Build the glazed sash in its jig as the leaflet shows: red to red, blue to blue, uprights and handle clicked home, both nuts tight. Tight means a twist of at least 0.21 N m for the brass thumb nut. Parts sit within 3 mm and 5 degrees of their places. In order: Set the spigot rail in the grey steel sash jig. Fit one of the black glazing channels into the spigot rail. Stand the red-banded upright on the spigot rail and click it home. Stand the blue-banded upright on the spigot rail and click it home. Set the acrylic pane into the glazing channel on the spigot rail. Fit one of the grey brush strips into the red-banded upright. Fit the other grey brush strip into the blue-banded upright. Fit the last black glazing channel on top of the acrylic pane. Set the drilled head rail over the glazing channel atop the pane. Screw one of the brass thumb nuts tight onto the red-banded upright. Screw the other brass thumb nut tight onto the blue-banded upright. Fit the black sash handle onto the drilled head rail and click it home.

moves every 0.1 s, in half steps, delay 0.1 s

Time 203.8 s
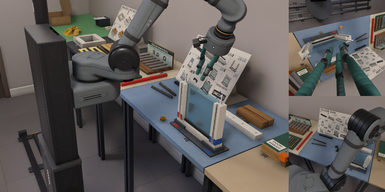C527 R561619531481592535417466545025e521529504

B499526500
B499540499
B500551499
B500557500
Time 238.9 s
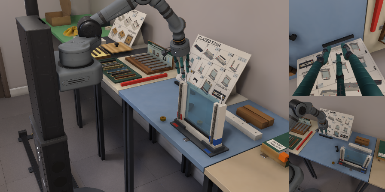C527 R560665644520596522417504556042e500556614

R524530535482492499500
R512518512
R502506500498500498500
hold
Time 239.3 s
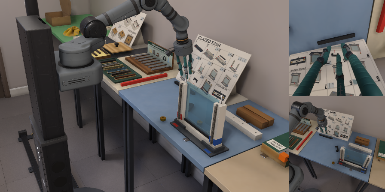C527 R564670651519597512415510552042e505564624

R498500500500500500500
hold
hold
R496532499491500515500
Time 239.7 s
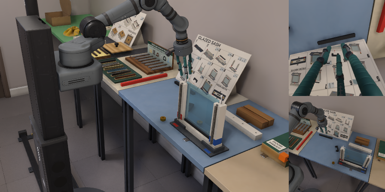C527 R564670651519597512415510552042e505564624

R490564498485500526500
R494574497485500526500
R496562497488498520500
R494546497494498511500
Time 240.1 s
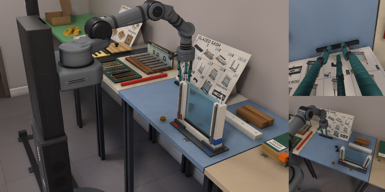C527 R563682650503600502414501551042e513576626

R496536499497500504500
R500522502
hold
hold
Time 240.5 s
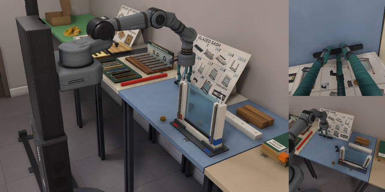C527 R562689650499600500414500551042e517586627

R500498500502500498460
R500498500500500500460
R500500500500500500460
hold
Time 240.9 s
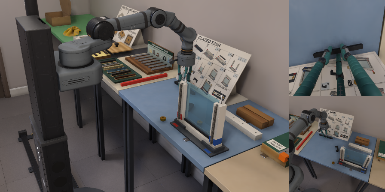C527 R562688650500600500414500551030e517585627

hold
hold
hold
hold
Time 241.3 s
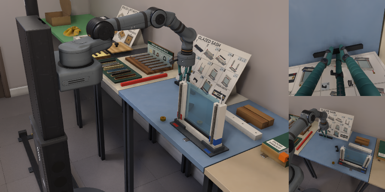C527 R562689650500600500414500551025e517585627

hold
hold
R501470494500500498500
R503438484501500496500
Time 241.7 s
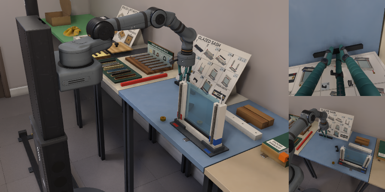C527 R562688650500600500414500551024e517585627

R507420463504502491500
R509420441507504485500
R511424427507506483500
R513430419508506481500
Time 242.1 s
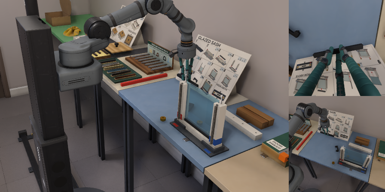C527 R564671641510599505415506553024e512568621

R513434417508504479500
R511436415508504479500
R512440413506506479500
R510442410508506479500e457454443
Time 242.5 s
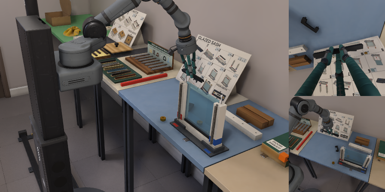C527 R567657623526596511419516557024e503551609

R508442410508506481500e457462445
R506444410508504481500
R506446410505504483500
R505448407504504487500
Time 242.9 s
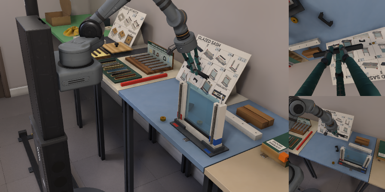C527 R569644603541590515424524561024e494541597

R502450409504502491500
R501450407503500492500
R499450404500500498500
R497454402497500504500
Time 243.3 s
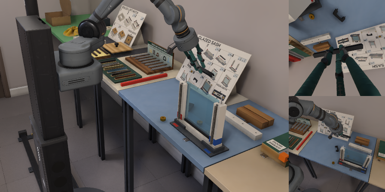C527 R569633582548586517427528563024e487537586

R495458404496498511500
R493460403495496517500
R490464401492494523500
R488470398489494528500
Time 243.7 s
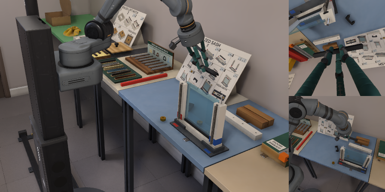C527 R568623561539591514424523560024e489534576

R484478396486492534500
R482492395483492538500
R483518403483492536500
R486540420486492532500
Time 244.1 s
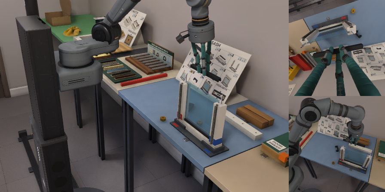C527 R564620539514599505416509554024e500536564

R491548452492494521500
R495544481496498509500
R498526498
R500508502498500500500
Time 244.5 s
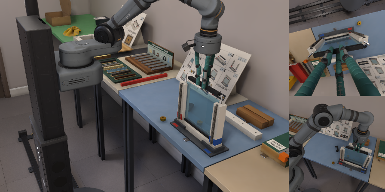C527 R562629529500600501414499551024e510543556

hold
hold
hold
hold
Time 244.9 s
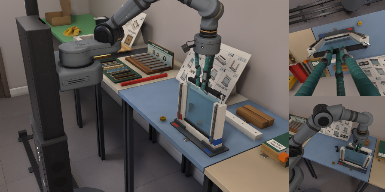C527 R562630529500600500414500551024e511543556

R498504500
R496508499500500502500
R498510500
R500510500
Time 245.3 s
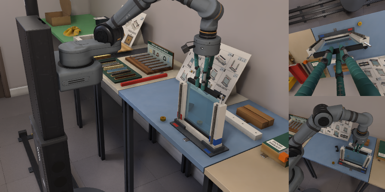C527 R562631529499600500414499551024e511543556

R500510500
R498510500
R500510500
R500510500
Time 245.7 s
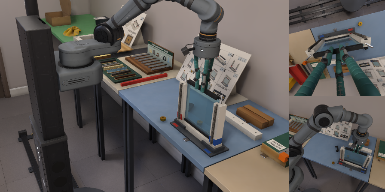C527 R561633529499600500414499551024e511544556

R500510500
R500510500
R500510500
R500512500
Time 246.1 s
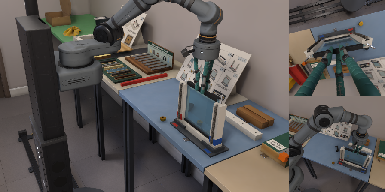C527 R562635529500600500414500551024e512545556

R500500500
hold
hold
hold
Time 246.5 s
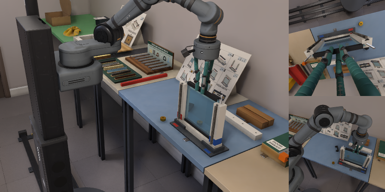C527 R562635529499600500414499551024e512545556

hold
hold
R500500500500500500513
hold
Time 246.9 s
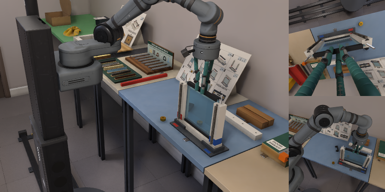C527 R562635529499600500414499551024e512545556

hold
hold
hold
hold
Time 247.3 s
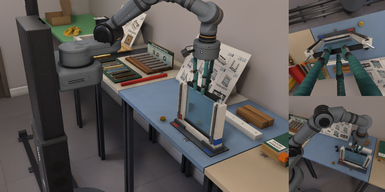C527 R562635529499600500414499551037e512545556

R500494500
R500474500
R500454500
R500442500
R500442500
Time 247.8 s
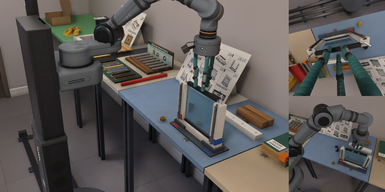C527 R562629529500600500414500551038e511543556

R500454500
R500472500
R500488500
hold
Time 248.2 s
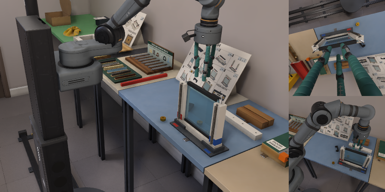C527 R561619529500600500414500551038e509540556

hold
hold
hold
B500495500
B500483500
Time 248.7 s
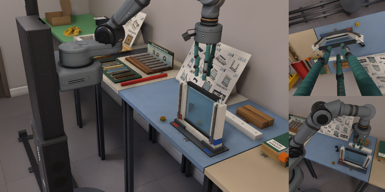C527 R561619529499600500414499551037e509540556

B500467500
B501454500
B501446500
B500443500
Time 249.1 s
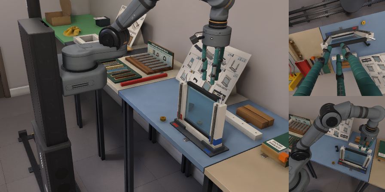C527 R569619516500600500414500551038e515540545

B500444501
B501451501
B501462500
B500476500
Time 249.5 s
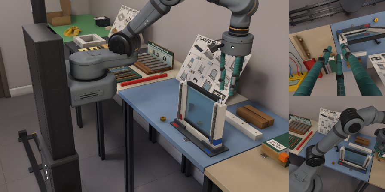C527 R581619495499600500414499551038e527540524

hold
hold
hold
hold
